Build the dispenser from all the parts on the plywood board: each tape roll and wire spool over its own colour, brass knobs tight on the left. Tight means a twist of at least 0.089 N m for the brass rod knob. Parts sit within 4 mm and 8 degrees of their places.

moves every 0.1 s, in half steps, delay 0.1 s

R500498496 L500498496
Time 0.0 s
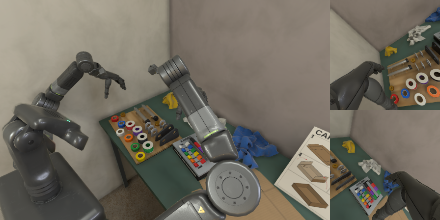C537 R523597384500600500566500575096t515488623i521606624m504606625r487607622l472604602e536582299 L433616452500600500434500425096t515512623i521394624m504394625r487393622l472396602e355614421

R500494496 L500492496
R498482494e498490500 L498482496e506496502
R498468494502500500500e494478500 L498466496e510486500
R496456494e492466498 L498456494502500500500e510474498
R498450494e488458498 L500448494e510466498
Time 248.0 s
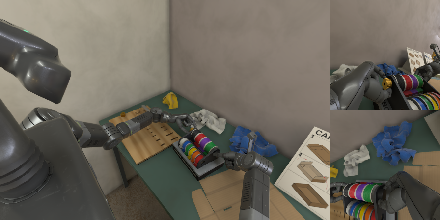C537 R562660380422538550558575533016t514524624i515565625m506544564r490541557l479541552e547626277 L536660421565543438425550457016t515475624i515433625m507456563r490458556l478459551e439636385

R504506498470500554500 L496500494528500452500
R502502498480500532500i501489497m500501499r500502499l500500499 L498498494518500472500
L498498494508500488500
R500500498498500502500
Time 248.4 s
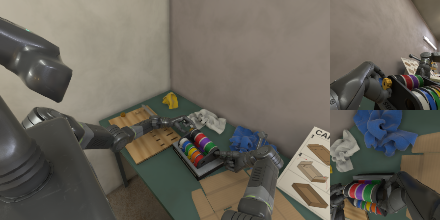C537 R562660380414524545536591521016t514524624i515566625m506545563r490543556l478542551e547617288 L536660421574536443439571465016t515475624i515433625m507455563r489458556l478458551e445635384

R500500496t504521495i502487497
hold
Rt502511498i501493498 Lt501491498i502510498
R500500498500500498500t500501500i500499500 Lt500499500i500501500
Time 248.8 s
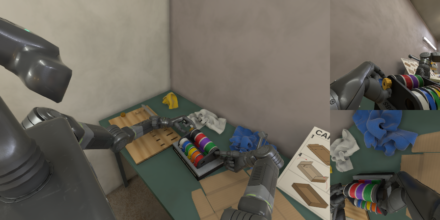C537 R561660380414524545536591521016t514525624i515567625m506545563r490543556l478542551e547617288 L536660421574535443439571464016t515475624i515433625m507455563r489458556l478458551e445635384

R500500498506500488500t500498500i500500499 L500498498494500510500t500501500i500499500
R500498496518500470500t500498500i500501500 L502496498486500526500t500502500i500499500
R496494494530500450500t500498500i500502500 L502494498474500546500t500502500i500498500
R494492492538500432500t500499499i500503500 L504494500466500560500t500502500i500498500
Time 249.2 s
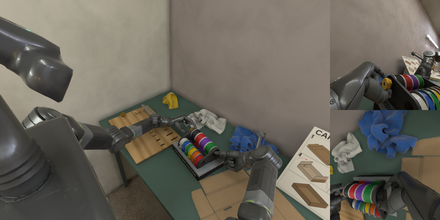C537 R562660380419534548551581529021t514520625i515568625m506545563r490543556l478542551e547624280 L536660421568541439429557459020t514477624i515430625m507455563r489458556l478458551e441636384

R490490494546500420500t499499499i500503500 L506494502460500570500t500502500i500498500
R490490494552500412500 L508494504456500576500
R488492492554500410500 L508496504454500580500i500499500m500501504r500502502l500501501
R486494492556500408500t501500500i500501500m500499505r500499502l500499501 L508498504452498584500i500499500m500501506r500502506l501502505
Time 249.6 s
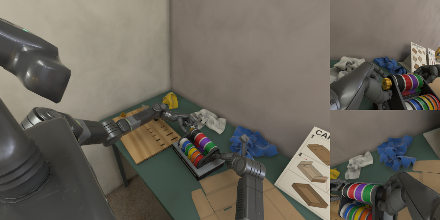C537 R561660379446556563584527548023t514520624i515571625m506545563r490543556l478542551e542637262 L536660421544550425413504451022t514479624i515428625m507455563r490458556l478458551e439629392

R486494492552500414500i500502501m500499506r500498506l501498505 L506498502456498580500i500499500m500500506r500500505l500501503
R488496492544500428500t501501501m500500506r500498504l500499504 L504498502464498564500t500501500m500500506r500500503l501501505
R492498492532500448500m500500506r500497504l501499506 L504498500474500546500m500501505r500500502l501501504
R496500494518500472500i500501500m500500505r500498504 L502498498m500500502
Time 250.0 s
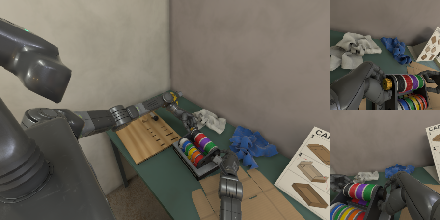C537 R560659379473555579583471548024t515520624i515573626m506544570r490541561l478540555e531646254 L536660422524544413423454456023t514479624i515427625m507456572r490459562l478460557e452615398

Rm500500502l501499504 Lt501501500m500500502r500500502l500501502
Rm500500502l500500502 L498498498500500502500m500500502r500500502l500500502
Rr500500502 Lr500500502
Rr500501501 Lr500500502
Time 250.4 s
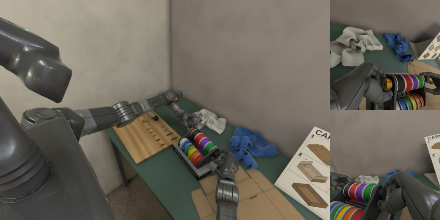C537 R560659379476554581581466547023t515521625i515574626m507544573r490539565l479539559e529647253 L536660422522543412425450457023t515480624i515427625m507456574r490459564l478461560e454613398

Rt500502500i500498500m500500501r500501502 Li500502500
Rt500506500i500494500r500501501 Lt500496500i500505500
Li500505500
Rt500506500i500494500 Lt500496500i500506500
Rt500502499i500497499 Lt500501500i500506500
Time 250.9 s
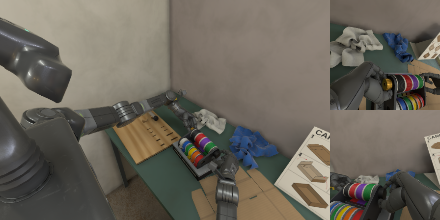C537 R560659379476554581582466547017t515525625i515570626m507544574r490540566l478539559e529647253 L536660422522543412425450457019t515478624i515431626m507456574r490459566l478461560e454613398

Rt501508498i501491498m500500499r500500499l500500499 Lt500501500i500501500
Rt501515496i502485496m500500497r500500497l501500497 Lt500493499i501507498m500500499l501500499
Rt502518495i503482495 Lt501486497i502513496m500500497r500500497l501500497
Rm500500497r500500497 Lt501482496i502517495
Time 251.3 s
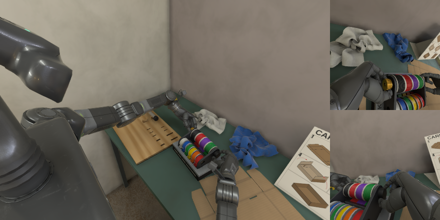C537 R560659379476554581582466547015t515526624i515568625m507544572r490540564l479539557e529647253 L537660422522543412425450457017t515477624i515434625m507456573r490459565l479461559e454613398

R502496500492500514500m500500497r500500497l501500498 L498496496508500486500m500500497r500500497l501500497
R504496502480500536500i502482495m500500497l500500498 L496496494520500468500i503517495m500500497r500500497l501500497e440544500
R508496502466500560500m500500497r500500497l500500498 L492494494532500446500t502483496m500500497
R510498504454500578500i502483495m500500497r500500497l500500498 L492494492540500430500m500500497r500500497l500500498
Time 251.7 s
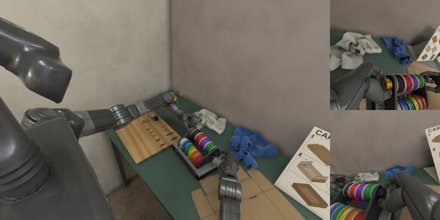C537 R561659379464556574586490549015t514526624i515567625m507544568r490540561l479539555e535643256 L536660422530548418417470452016t515476624i515434625m507456569r490460561l479461555e445620397

R512502504448500588500 L490496492544500422500m500500497r500499497l500500498
R512504504444500592500i502485496m500500497r500501497l500501498 L490496492546500418500
R510506504446500590500 L492498492544500420500m500500497r500499498l500499498
R508506502450498584500 L492500492542500424500
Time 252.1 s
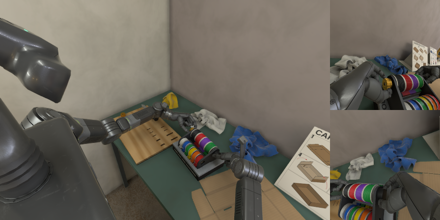C537 R561660380432548555572556541016t514524624i516565625m507544565r491541557l479540552e545631270 L536660421556548433417530452016t515475624i515433626m507456566r490459558l479460553e437633388

R506506500458500574500i501487496m500501498r499501499l500501499 L494502492538500432500
R504506500464500564500 L494502492532500444500m500499498r500499498l500499499
R502504500472500546500 L496500492524500458500
R502502498484500524500t504520495r500502499l500501499
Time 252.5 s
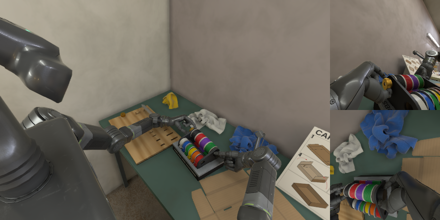C537 R561660380415526546540589523016t513524624i515565625m507545563r490541556l478541551e547619286 L536660421573537443437568463016t515475624i515433626m507455563r490458556l478459551e444636383

hold
hold
L498498496500502500500
Rt505521495
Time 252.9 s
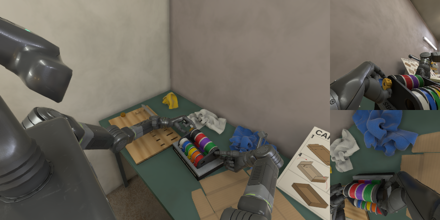C537 R561660380414524545537591521016t513524624i515566625m507545563r490543556l478542551e547617288 L536660421575535443439571464016t515475624i515433626m507455563r490458556l478459551e445635383

hold
Rt505517496i502489497 Lt501487497i502515496r500499500
Rt502507499i501495499 Lt501495499i501507499
R500500498502500496500t500499500i500501500 L498498496498500504500t500501500i500499500r500501500
R500498498512500482500t500499500 L500496496490500518500r500501500
R498496496522500462500t500499500i500502500e504548438 L502496498482500534500t500502500i500499500
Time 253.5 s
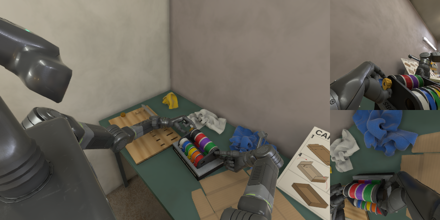C537 R562660380415525545538590522019t513522625i515567625m507545563r490543556l478542551e547618286 L535660421574536443438570464018t515476624i515431626m507455563r490458556l478459551e444636383

R496494492534500442500t500499500i500502500 L504494500472500552500t500503500i500499500
R492492492542500428500t500497499i500504500 L506494500464500564500t500504500i500497500e460480536
R490492492548500418500 L506494500458500574500t500502500i500497499
R488490494552500410500 L508494502454500578500
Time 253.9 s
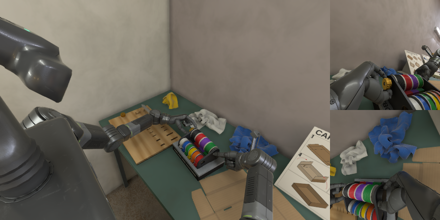C537 R562660380429546553569561539023t513519624i515570625m507545563r490543556l478542551e546631269 L536660421558547434419535454022t515479624i515429626m507455563r490458556l478459551e436633389

R488492492554500408500t501500500i500502500m500499505r500499502l500499501 L508496504452498582500i500498500m500501505r500500503l500501501
R486494492556500408500t501502500m500498507r500498506l501498505 L508498504452498582500m500501506r500501504l501502505
R488496490550500420500m500499508r500498504l500498504 L506498504460498572500m499500506
R490498492540500436500t501501500i500501500m499500506r500497504l501498506 L506498502468500558500m499500506r500501506
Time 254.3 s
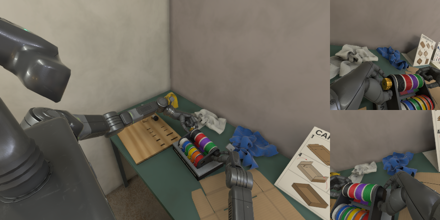C537 R561659379462558572586494550024t514519624i515572625m507543568r490541559l478540554e536642255 L536660421532548418416474452023t515479624i515426626m507456568r490459559l479461554e445619398

R494500494524500458500m499500504r500499505 L502498500480500538500m500500505l500500502
Rt501501500l501499504 Li500501500m500500502r500500504l500500502
Rm500500502r500501503 Lm500500502
R500498498502500500500r500500502l500500501 Lr500500502l500500502
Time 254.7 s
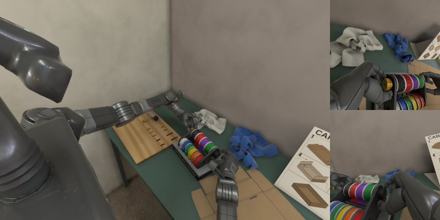C537 R560659379476554580581466547023t515520624i515573625m506543573r490540565l479539559e530646253 L536660422522544413425450456023t515479624i515426626m506456572r490460565l479461557e453613399

Rr500500501
L500496496
hold
hold
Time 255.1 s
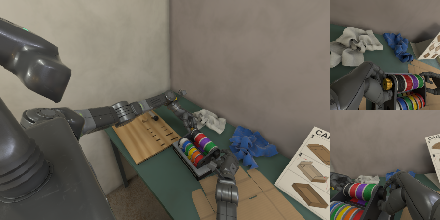C537 R560659379476554581581466547023t515520624i515573625m506543574r490540566l479539559e531646253 L536660422522544413425450456023t515479624i515427626m506456574r490460566l478461559e453613399

Rt500502500i500498500 Lt500498501i500505500
Rt500504500i500496500 Lt500496501i500506500
Lt500495500i500506500
Rt500503500i500496500 Lt500494500i500507500
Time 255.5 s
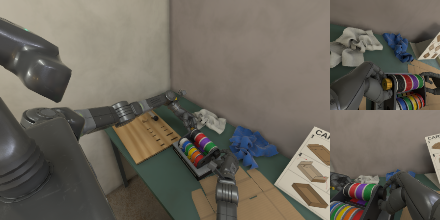C537 R560659379476554581581466547019t515523624i515571625m506543574r490540566l479539559e531646253 L536660422522544413425451456018t515477625i515431626m506456574r490460566l478461559e453613399

Rt500503500i500496500 Lt500497499i500503499
Ri500496500 Lt501491498i501509498m500500499r500500499
Ri500497500 Lt501485496i502515495m500500497r500500497l501500497
Rt501508498i501492498m500500498r500501498l500501498 Lt502481495i503518494
Rt501515496i502485496m500500497r500500497l501500497 Lm500500497r500500497
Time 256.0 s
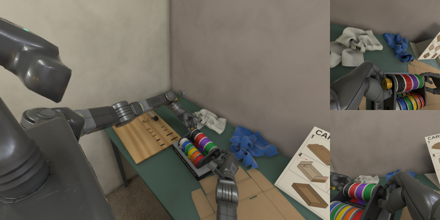C537 R560659379476554581581466547016t515525624i515569625m506543574r490540565l478539559e531646253 L536660421522544413425451456016t515475624i515433625m506456571r491460564l479461557e453613399

Rt501516496i502484496m500500497r500500497l501501497 Li502518495m500500497r500500497l501499498
R500498498498500506500t501516496i502484496m500500497r500500497l501501497 L500496498502500496500t501481495m500500497l501499498
R502498500488502524500t501516496m500500497r500500497 L498496496512500480500m500500497r499500497l500500498
R506498502474500546500i502484495m500500497r500500497l500500498 L496496496522500460500m500500497r499500497l500500498
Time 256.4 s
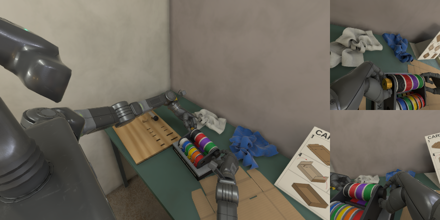C537 R560659379473555579583472548015t515526624i515567625m506543570r490540561l479540555e532645254 L537660421524545414423455455015t515475624i515434626m506456568r490460561l479460554e451615398

R508498504460500566500m500500497r500500497l500500498 L492496494534500440500
R512500504450500582500 L492496492542500426500m500500497r500499497l500499498
R510504504446500590500t502517496i502486496m500500497r500501497l500501498 L490496492546500420500
R510506504446500592500 L492498492546500418500
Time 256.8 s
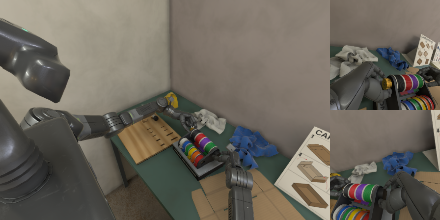C537 R561660380444555563583530547015t514524624i516566625m506543566r490541558l479540553e544635262 L536660421546550427413506450015t515474624i515433626m506456564r490459557l479459552e437629392

R510506504450500586500 L492500494544500424500t501483495i503519494m500499498r500499499l500499499
R508508502452500582500m500501498r499501499l500501499 L492500494542500428500
R506506500458498570500 L494500494536500438500
R504506500466500556500 L496500494528500448500r500499499
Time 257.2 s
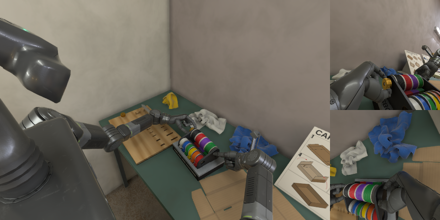C537 R561660380419534548551581529016t514523624i516565625m506544564r490542557l478542551e548623280 L536660421568541440429558459016t515474624i515433626m506455563r490458557l478458551e441636384

R502502498478500536500t504519495i501488497m500501499r500502499 L496500494518500466500
R500500498490500518500 L498498496510500484500
hold
Rt504520495
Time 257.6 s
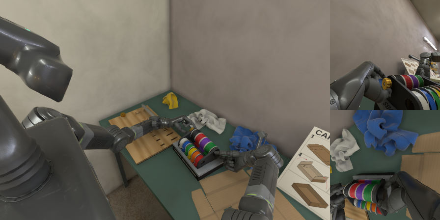C537 R561660380414524545536591521016t514524624i515566625m506545563r490543556l478542551e548616288 L536660421575535444440571464016t515474624i515433626m506455562r490458556l478458551e445635383

R500500498
hold
Rt503512498i501491498 Lt501488498i502512497
R500500498500500498500t500503500i500498500 L498498498500502502500t500497500i500503500
R500498498504500490500t500499500i500501500 L498498498496502508500t500501500i500499500
R500496498514500474500t500499500i500502500 L500496498486500522500t500501500i500499500
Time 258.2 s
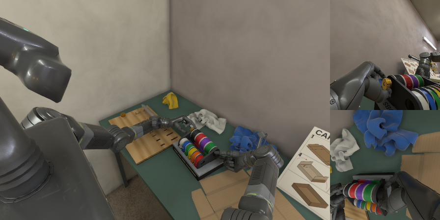C537 R562660380414525545537590521018t514523625i515566625m506545563r490543556l478542551e548616287 L536660421574536443438571465017t515475625i514432626m506455562r490458556l478458551e445635384

R496494496526502456500t500499500i500502500 L502494498478500540500t500502499i500499499e458508508
R494492492536502438500t500499500i500503500 L504494500468500556500t500503500i500498500
R490492492544500424500t500498499i500504500e492566400 L506494500462500566500t500505500i500495500m500501503r500501502l500501501
R490492492550500416500i500503500 L506494502458498574500t500503500i500496500m500501507r500503503l501503503
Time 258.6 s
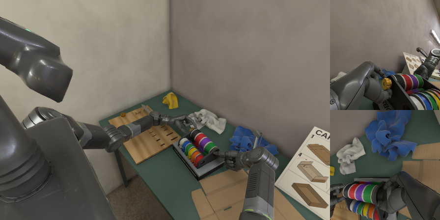C537 R562660380426543551564569535022t514520625i515569625m506545563r490543556l478542551e547629271 L536660421562545435422543455021t515478624i514429626m506455563r490458556l478458551e437634387

R488492492552500412500 L508494504456498578500t500501500m500501509r500501506l501502505
R488492492554500410500t501500500i500501500m500499505r500500503l500500502 L508496504454500580500i501500500r500501504
R486494492554498410500t501501500i500501500m500498507r500498506l501498505 L508500504454500582500m500500505r500500503l500500502
R488496492546498424500i500501500m500498508r500496505l500499503 L506500502460498570500m500500502r500500502l500500502
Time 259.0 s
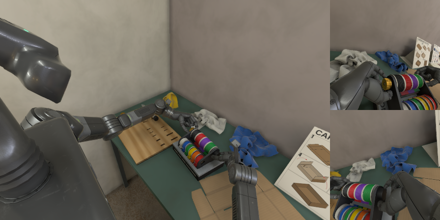C537 R561660379456558569587506549024t515519624i515572625m506544565r490543557l478542552e539640256 L536660421536549421414484451024t515480624i515426626m507457572r490460562l479461556e443622397

R492498492536500442500i500501500m500500506r500498505l501498505 L504498500470498552500m500500502r500500502
R496500496522502466500m500501504r500501503 L500498498484500530500r500500502l500500502
Rm500500502r500501503 L500496498r500500502l500500502
Rm500500502r500500502l500500502 Lr500500502
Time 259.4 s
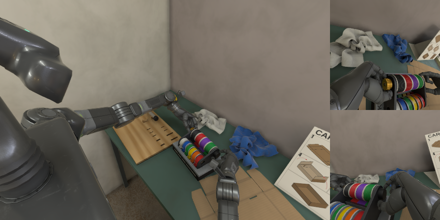C537 R560659379476554581582466547024t515520624i515573625m506544573r490541564l479539558e531646253 L536660422522543413425450457023t515480624i515426626m507457574r490460564l478461558e454613398

hold
Rr500499501
Rt500504500i500496500 Lt501495500i500506500
hold
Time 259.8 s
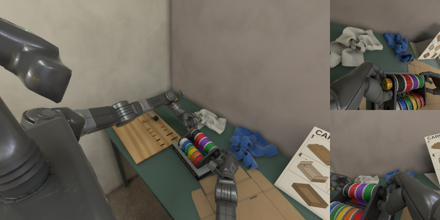C537 R560659379476554581582466547024t515520624i515573625m506543574r490540565l479539559e531646253 L536660422521544413425450457023t515480624i515426626m507457574r490460566l478461559e454613398

Ri500496500 Lt500495500i499507500
Rt500503500i500496500 Lt500501500i500507500
Rt500503500i500495500 Lt500499499i500503499
Ri500501500 Lt500492499i501508498m500500499
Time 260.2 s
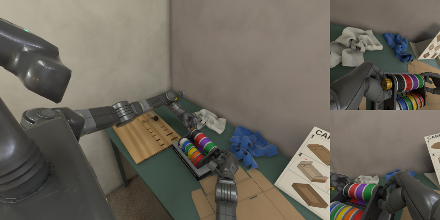C537 R560659379476554581582466546018t515524624i515569626m506543574r490540566l479539559e531646253 L536660422522544413425450457018t515478625i515433626m507457574r490460566l478461559e454613398

R498498496t500504500i500495499 Lt501485497i502513496m500500497r500500497l501499498
Rt501510498i501488497m500500497r500500498l500500498 Lt502481496i503517495
Rt501516496i502482495r500500497l501500497 Lt502482495m500500497r500500497l501499497
Rm500500497 Lt501481495i502518494m500500497r500500497
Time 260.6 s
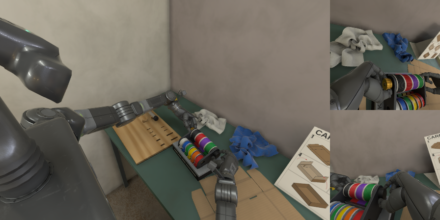C537 R560659379476554581582466546015t515525624i515568625m506543572r490540564l479539558e530646253 L536660422521544413425450457015t515475624i516434626m507457571r490460563l479460557e454613398

R502496498494500508500t501517496i502482495m500500497r500500497l501501498 L500496498504500492500m500500497l500500498
R504496500484500528500m500500497r500500497l500500498 L498496496514500474500m500500497r500500497l500500498
R508496502470500552500i503482495m500500497l500500498 L494494496526500454500
R510500504458500574500m500500497r500500497l500500498 L492494494538500434500t502482496m500500497r500500497l500499498e412572480
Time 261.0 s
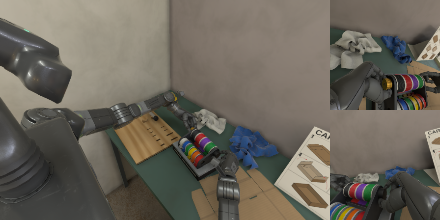C537 R560659379467556576586485549015t514525624i515567625m507544569r490540561l479540555e536643255 L536660421528547416418466453015t515475624i515434625m507456567r491460560l479460554e447619398

R512502504448500588500 L492494494544500422500
R512504504446500592500i502484495m500500497r500501497l500501498 L490496492546500418500t502482495m500500497r499499498l500499498
R510506504446498592500 L492498494546498420500
R508506502450498584500t503519495i501486496m500500497l500501498 L492500494542498424500
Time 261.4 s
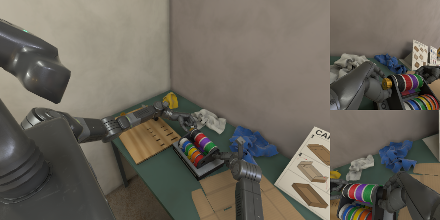C537 R561660380434549557574552542016t514523625i516564625m507544565r490541558l479541553e547631267 L536660421554549431416526452015t515474624i515433625m507456564r490459557l478459552e436632390

R506506500454500578500m500501498r499501499 L494500494538500430500m500499499r500499499l500500499
R504506500462500566500 L494500494534500440500
R502504500470500552500 L496500494528500454500
R500502498482500530500r500502499l500501499 L496498496516500472500m500499499r500498499
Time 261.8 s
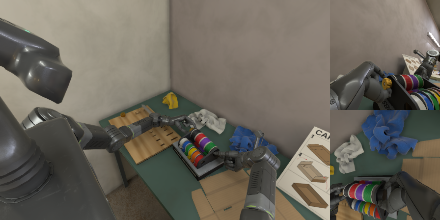C537 R561660380415527546541588524017t513523625i515565625m507544563r490541557l478541551e549618285 L536660421572537442436567463015t515474624i515433625m507456563r490458556l478459551e443636384

hold
R500500496498500502500
hold
R500498498
